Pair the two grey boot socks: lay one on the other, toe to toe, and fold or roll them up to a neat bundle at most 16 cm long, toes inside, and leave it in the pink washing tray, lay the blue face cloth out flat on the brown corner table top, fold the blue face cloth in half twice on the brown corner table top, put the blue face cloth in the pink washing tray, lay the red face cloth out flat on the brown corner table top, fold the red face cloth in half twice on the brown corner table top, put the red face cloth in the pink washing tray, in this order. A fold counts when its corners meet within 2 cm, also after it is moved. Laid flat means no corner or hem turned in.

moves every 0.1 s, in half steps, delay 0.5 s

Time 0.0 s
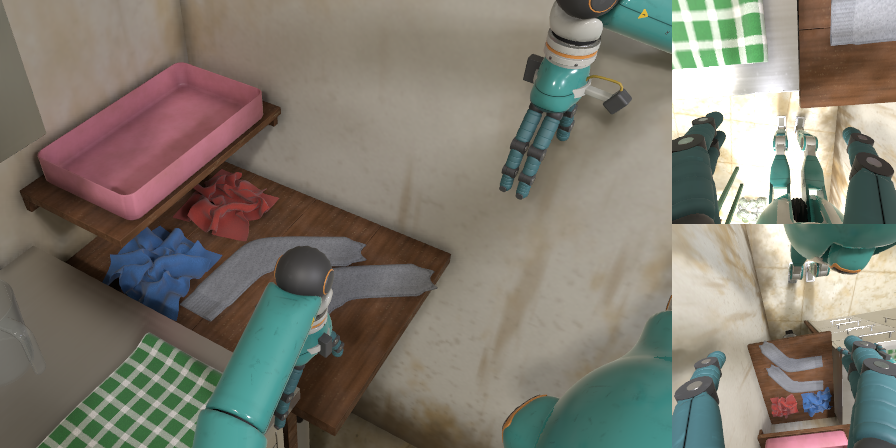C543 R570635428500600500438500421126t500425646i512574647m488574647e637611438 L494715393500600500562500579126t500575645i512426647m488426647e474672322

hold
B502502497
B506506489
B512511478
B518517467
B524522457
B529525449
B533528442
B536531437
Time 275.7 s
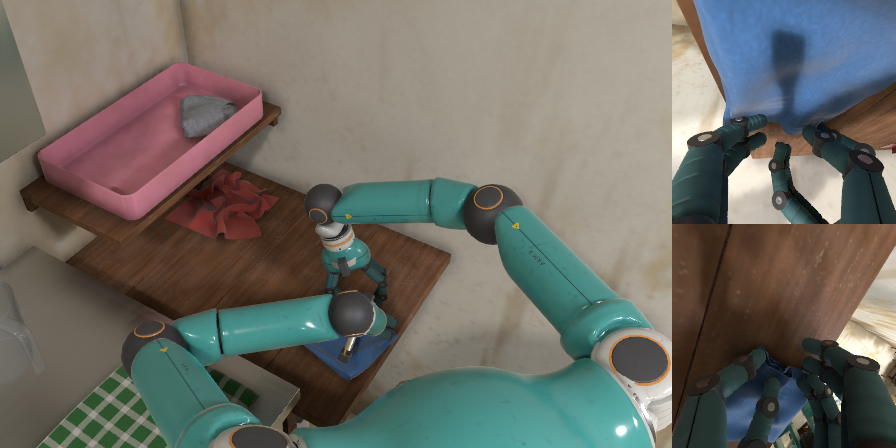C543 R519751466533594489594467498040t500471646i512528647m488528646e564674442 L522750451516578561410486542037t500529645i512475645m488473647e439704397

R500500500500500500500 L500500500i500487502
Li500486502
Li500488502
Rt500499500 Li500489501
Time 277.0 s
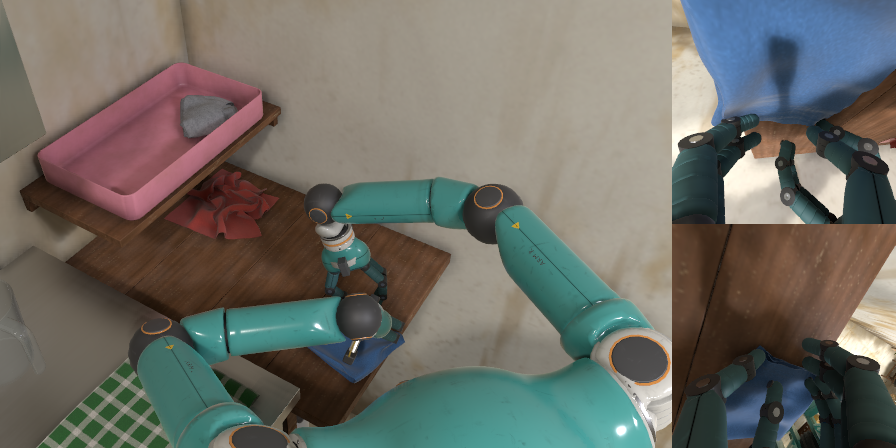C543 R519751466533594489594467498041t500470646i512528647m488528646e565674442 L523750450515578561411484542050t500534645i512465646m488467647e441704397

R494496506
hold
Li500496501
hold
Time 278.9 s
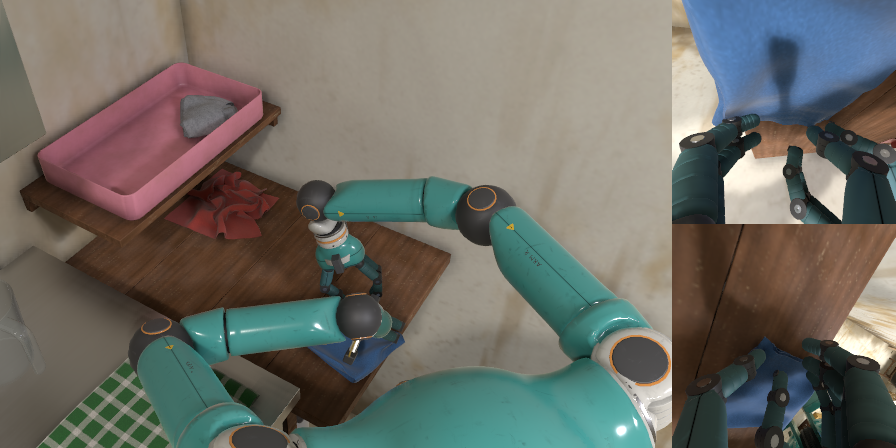C543 R517748465534593489594466498040t500471646i512528647m488528646e562673441 L523750450516578561411485542050t500534645i512466646m488467647e441704397

R500504500
R500504500 Li500499501
Rt500499500
hold
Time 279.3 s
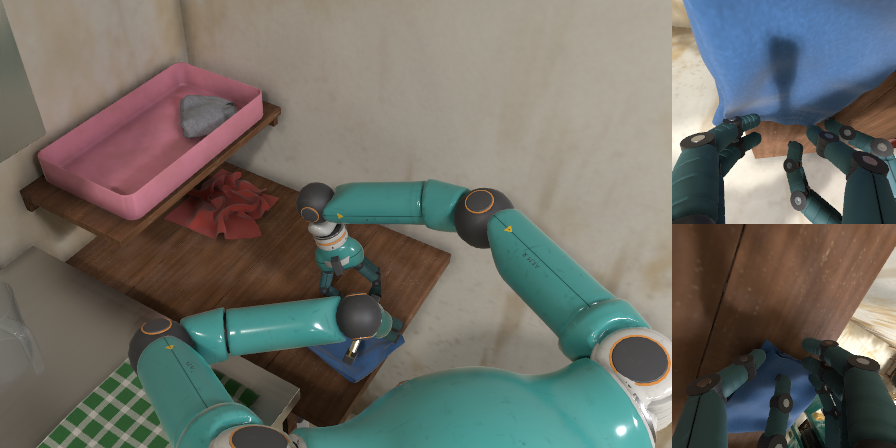C543 R516750465534593489594466498040t500471646i512528647m488528646e561675440 L523750450516578561411485542050t500534645i512466646m488467647e441704397

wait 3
Rt500498500
R504502500
R508502498
R511502499
R511502499
R508504498
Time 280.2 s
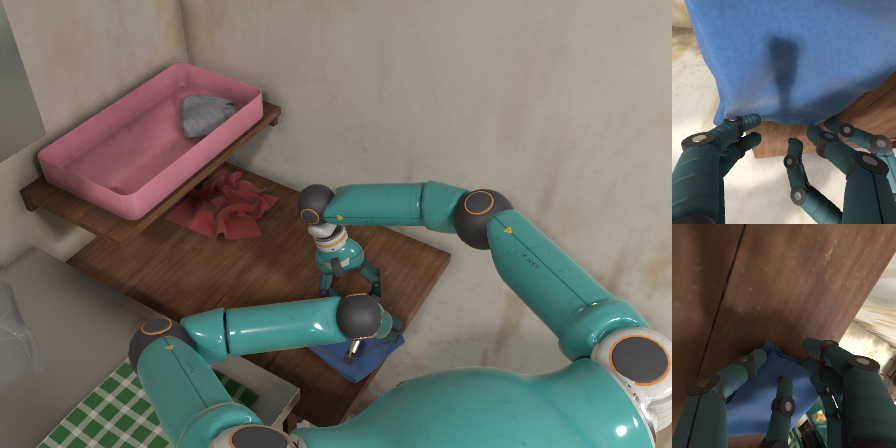C543 R516751465533594489594466498039t500472645i512528647m488528646e561675440 L523750450516578561411485542049t500534645i512467647m488467647e441704397

R508502498
Rt500499501
hold
hold
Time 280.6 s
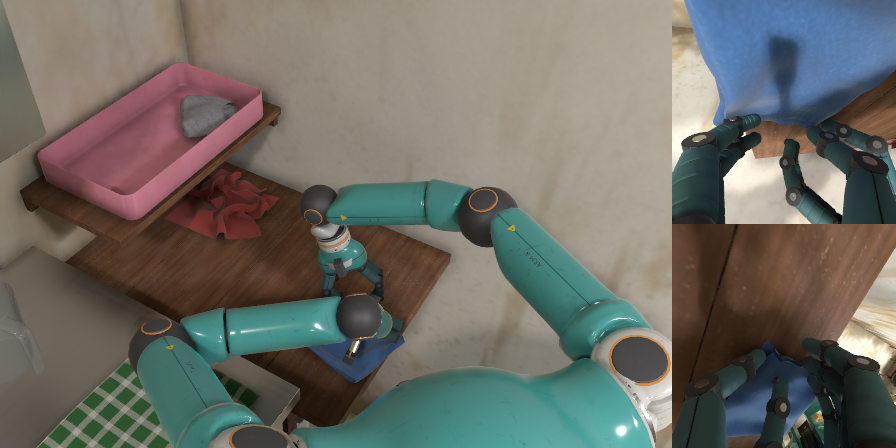C543 R518751465533594489594466498040t500471645i512528647m488528646e562675441 L523750450516578561411485542049t500534645i512467647m488467647e441704397

hold
L499506503499500498500
L496508502495500491500i500499500
L493510504491498482500i500498500
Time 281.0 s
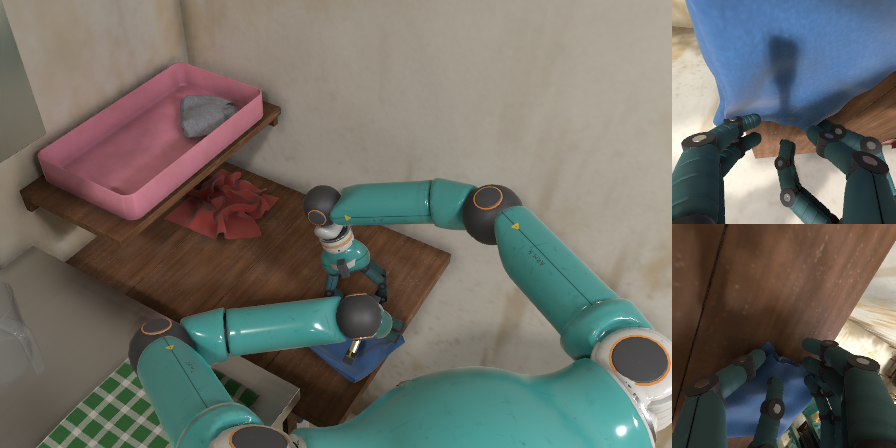C543 R519751464533594489594466498040t500471645i512528647m488528646e564674442 L523750450516578561411485542049t500534645i512467647m488467647e441704397

L493510504489498479500
L495510503490500478500
L496508502492500481500
L498506501492500486500
L499506503494500489500
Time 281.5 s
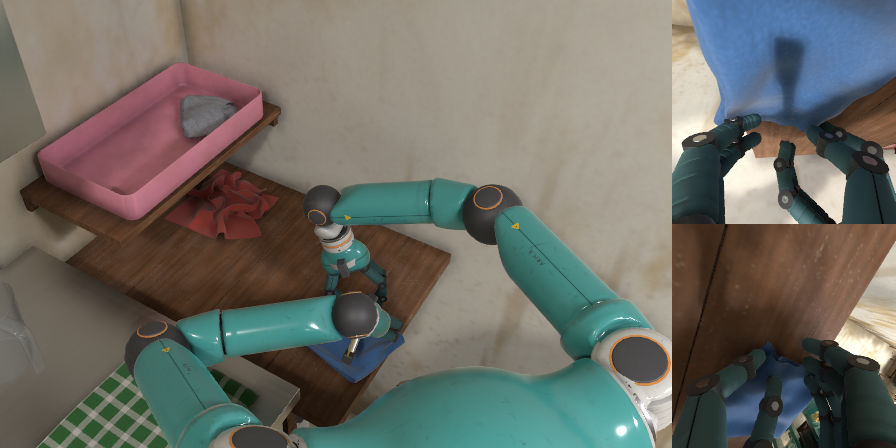C543 R519751464533594489594466498040t500471646i512528647m488528646e564674442 L522750450521579558410493542049t500534645i512467647m488467647e438705395

L499504503498500492500
L500504500
L500506500t500501501
hold
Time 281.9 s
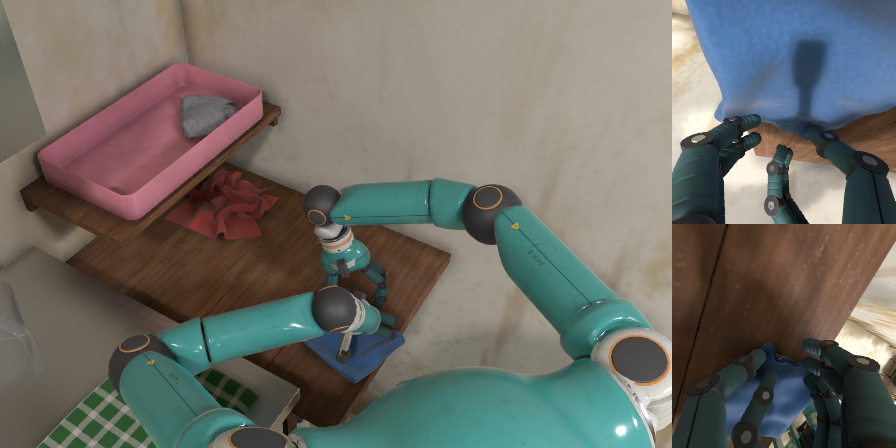C543 R519751464533594489594466498040t500471646i512528647m488528646e564674442 L522751451531579553410508542049t500534645i512467646m488467647e434706392

Rt500499500 Li500500501
Lt500502501
hold
Li500501500
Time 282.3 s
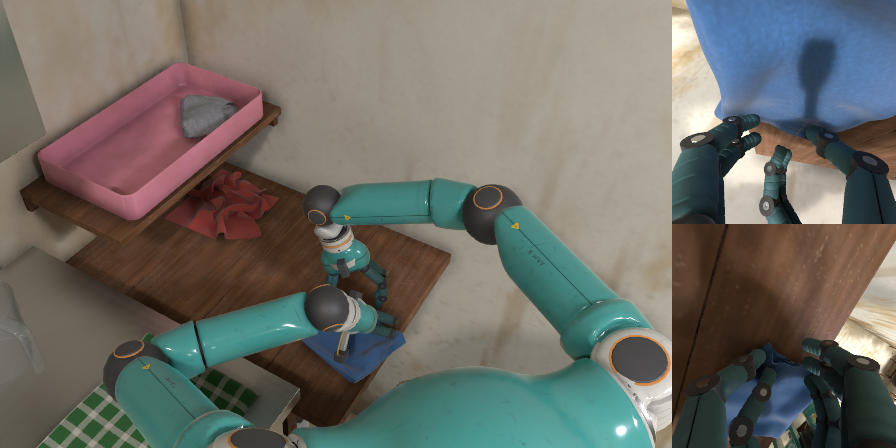C543 R519751464534594489594466498040t500471646i512528647m488528646e564674442 L522752451535578552410512542049t500533645i512466647m488467647e433707390

R503506501 L501506502497500499500
R506506499 Lt500502500
R508506498 Li500500499
R507506496
Lt500503500
hold
Rt500500501
Lt500503501
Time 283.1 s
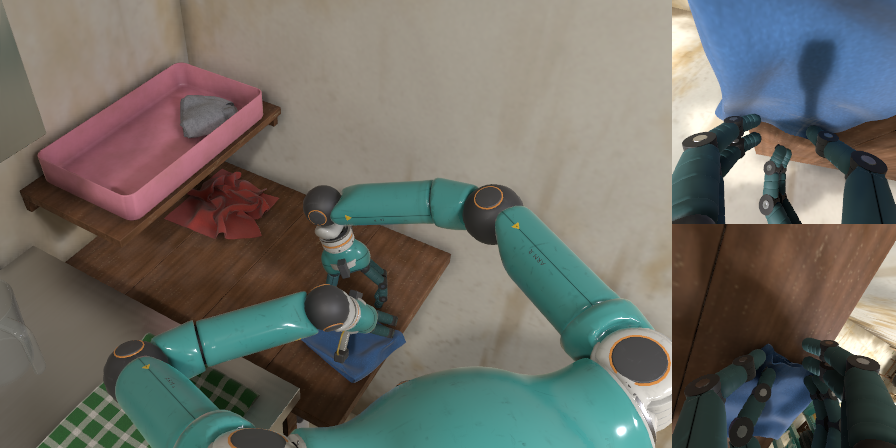C543 R519751464533594489594466498040t500471645i512528647m488528646e565674442 L522751451535578552410512542049t500533646i512467647m488467647e433707390

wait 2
L498506501500500500500
L500502500502500508500
L500500500505500513500t500504501
L503498501508502519500
Rt500498500 L506498499511502524500t500502500
L509498495511500524500t500498500i500501501
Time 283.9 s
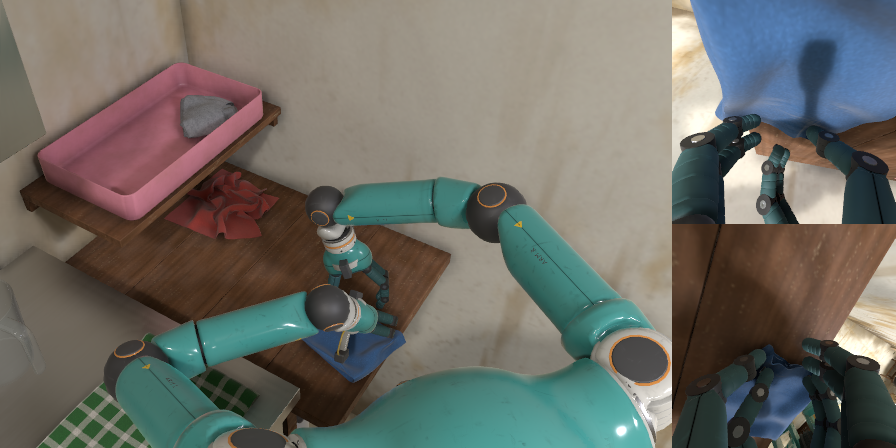C543 R520751464533594489594467498040t500471646i512528647m488528646e566674442 L522751451535578552410512542049t500534645i512467646m488467647e433707390

L511500494510498522500t500497499i500501501
R502506499 L511502494506500515500
Rt500497501 L509504495502500508500
hold
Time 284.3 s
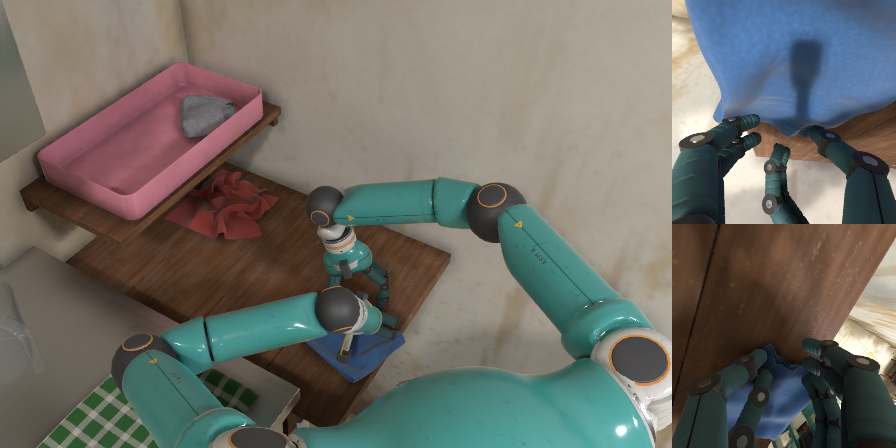C543 R520751464533594489594467498039t500472646i512528647m488528646e566674442 L522751451527579555410500543053t500537646i512466646m488467647e435706392

R502508499 L502504499501500502500i500495501
Li500494502
R503506501 Li500493502
Rt500496501 Li500492502
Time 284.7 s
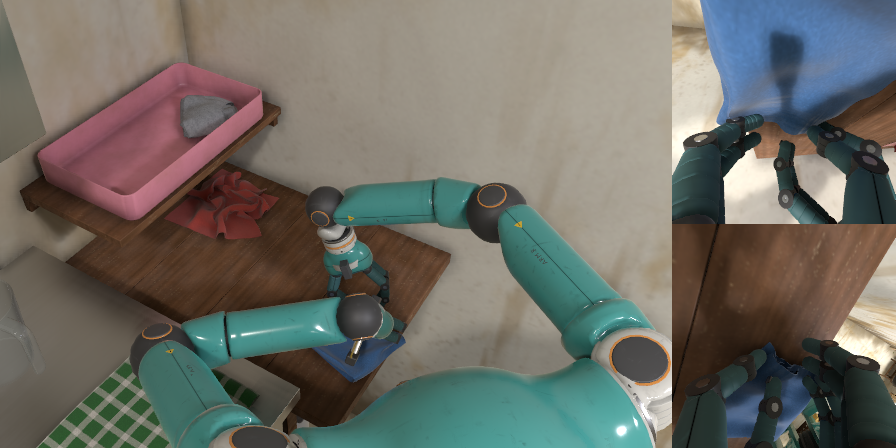C543 R520751464533594489594466498039t500472645i512528647m488528646e566674442 L524750450516578560410486542048t500534645i512471646m488467647e442706397

Li500491501
Li500491501
Rt500496501 L504504498i500490501
L505502497
Rt500495501 L507502496i500491501
R502506499t500495502 L507502496
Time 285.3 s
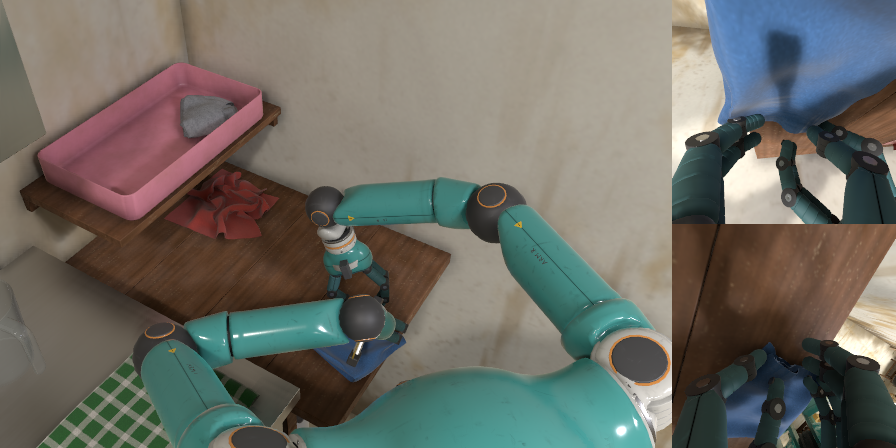C543 R520751464533594489594466498039t500472645i512528647m488528646e566674442 L524750449516578561410486542048t500534645i512471646m488467647e442706397

L507502496
Li500495501
L504502500
Rt500495501 Li500497501
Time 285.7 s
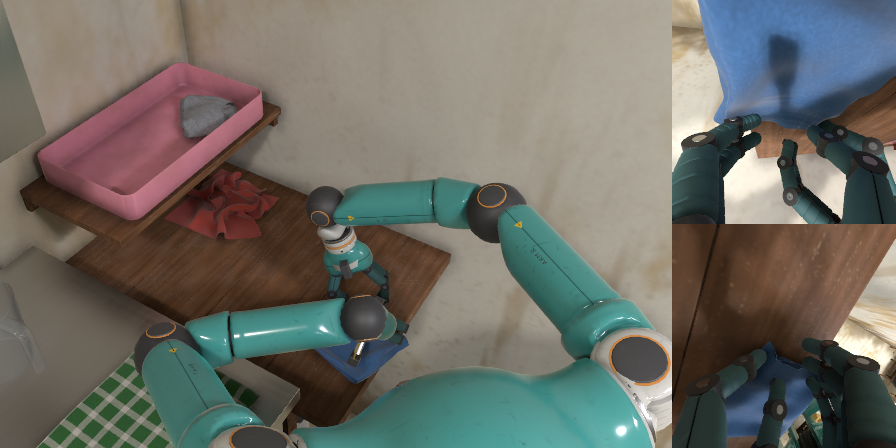C543 R520751464533594489594466498039t500472645i512528647m488528646e566674442 L525750449516578560410486542050t500534645i512466647m488467647e442706398

Li500498501
R502506499 L502504499
L500504500i500499500
R502504499t500495501 L497502504i500499500
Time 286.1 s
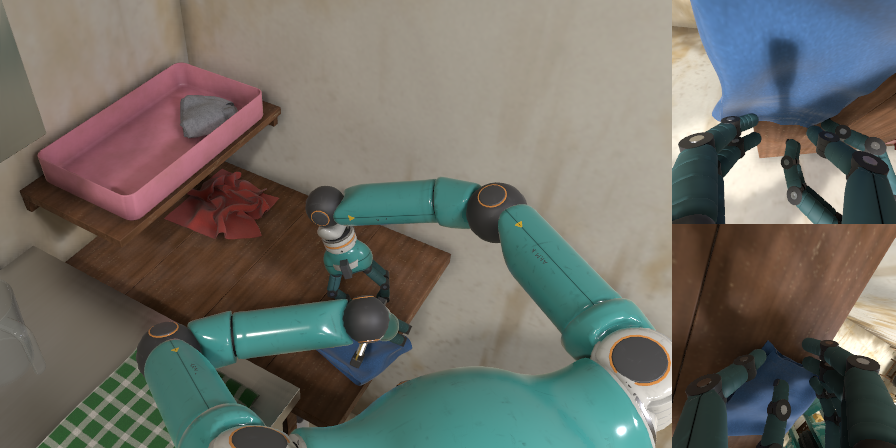C543 R520751464533594489594466498039t500471646i512528647m488528646e566674442 L526749449516578560410486542051t500534645i512464647m488467647e443706398

Rt500495501 L492502506
R500504500t500495501 L491502509i500501500
R500502500 L491502509
L490502510i500503500
L490502510i500503500
Li500504500
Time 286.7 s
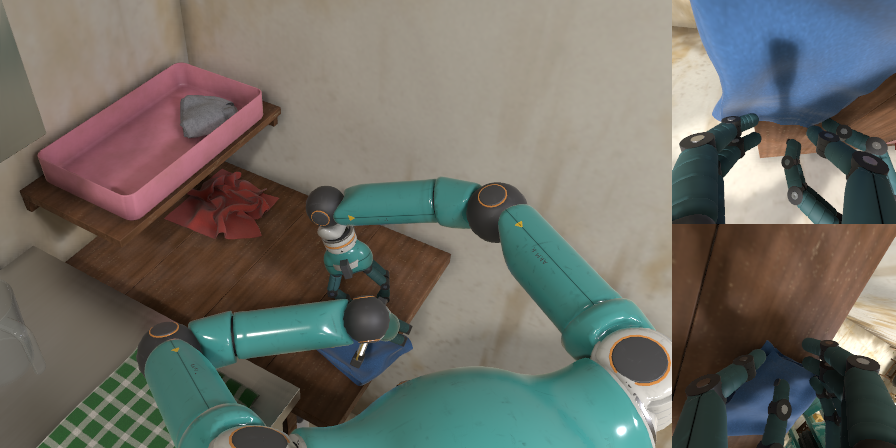C543 R520751464533594489594466498040t500471646i512528647m488528646e566673442 L526749449516578560410486542051t500534645i512464647m488467647e443706398

Rt500497500
Li500503500
hold
Rt500498500 Li500502499
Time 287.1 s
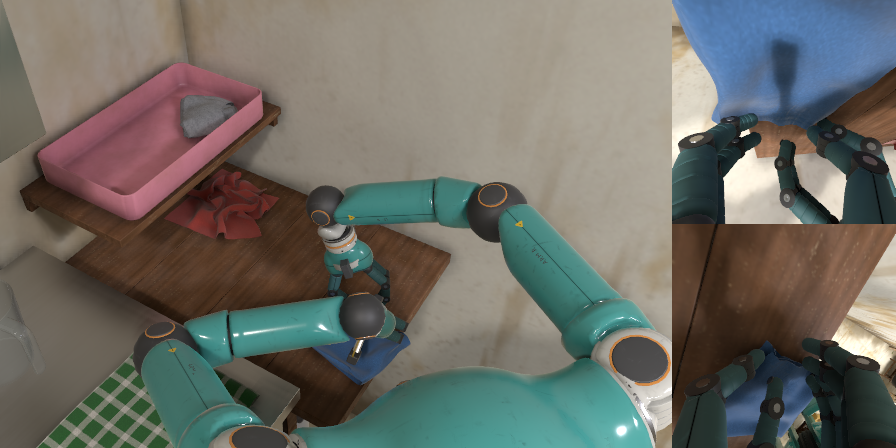C543 R521750464534594489594466498041t500470646i512528647m488528646e566673442 L524749450516578560411486542051t500534645i512464647m488467647e442706397

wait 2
Rt500499501
hold
L496506502495500491500
L492510502492500481500
Rt500499500 L492512502491500480500i500500501
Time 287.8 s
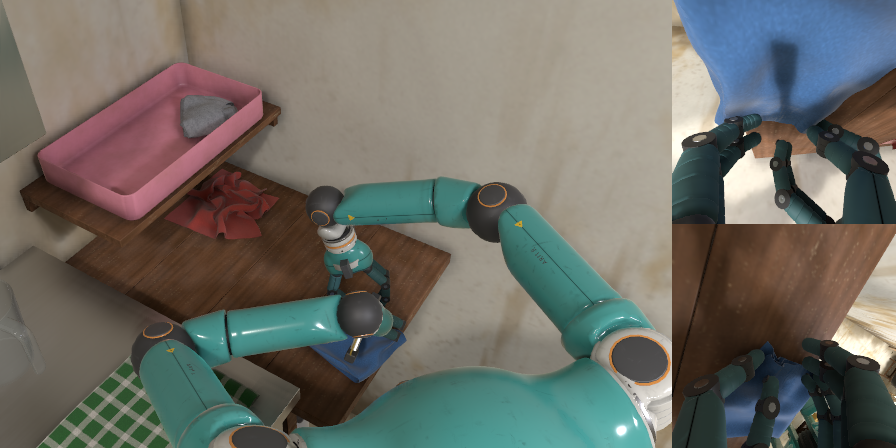C543 R520751464534594489594466498041t500470645i512528647m488528646e566673442 L523749451516578560410486542049t500534645i512468646m488467647e441706397

L494510501490500481500i500500501
Rt500499500 L496510500491500482500i500500501
L497508499493500483500i500499501
L499508498493500488500
Rt500499500 L500508500495500491500
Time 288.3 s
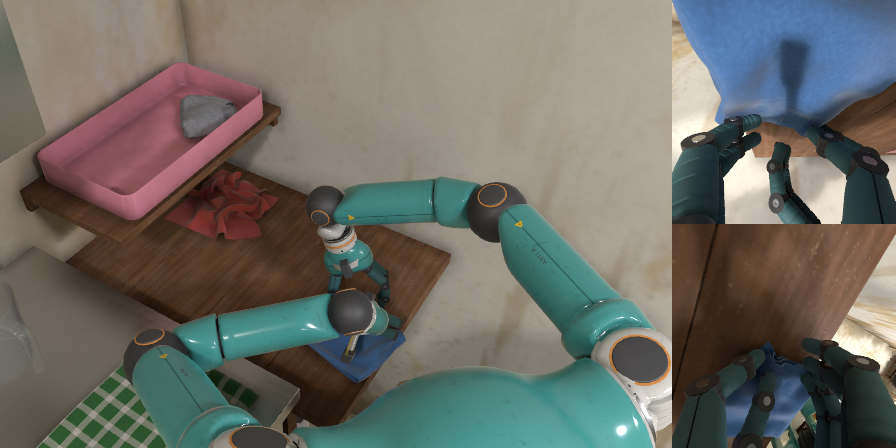C543 R520750464534594489594466498041t500470646i512528647m488528646e566673442 L523750451523579558410495542049t500534645i512468646m488467647e439707395

L500508500497502495500i500498500
hold
Lt500501501
Rt500500501
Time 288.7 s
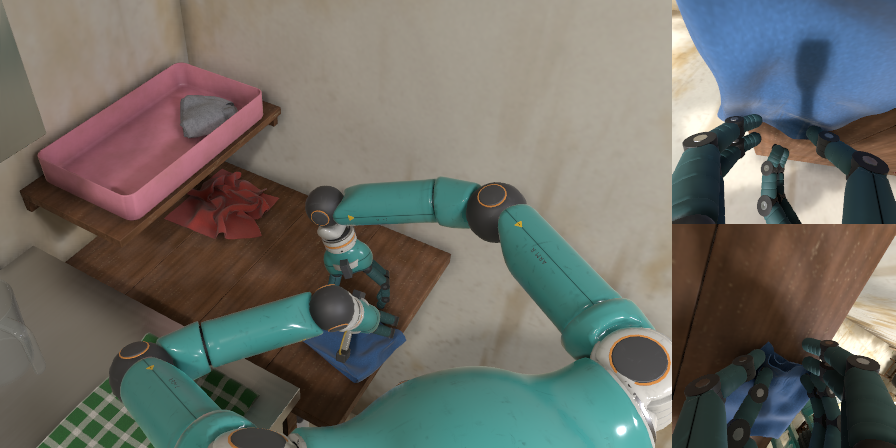C543 R520751464534594489594466498041t500470645i512528647m488528646e566673442 L522751451533578553410510542049t500534645i512468647m488467647e434708390

hold
hold
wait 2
R504506498
R505506497t500499500
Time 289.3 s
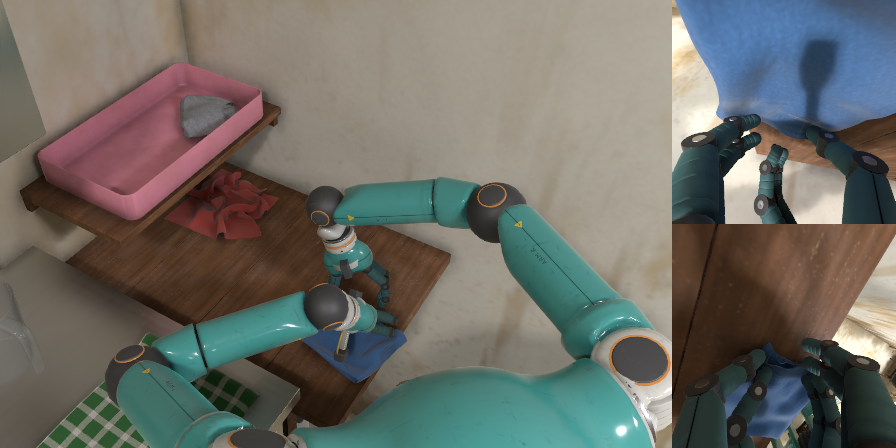C543 R520751464533594489594466498040t500471646i512528647m488528646e566674442 L522751451536578552410513542050t500534645i512466647m488467647e433709389

R506508499 Lt500502501
hold
Rt500499500
Li500501500
R502508499
hold
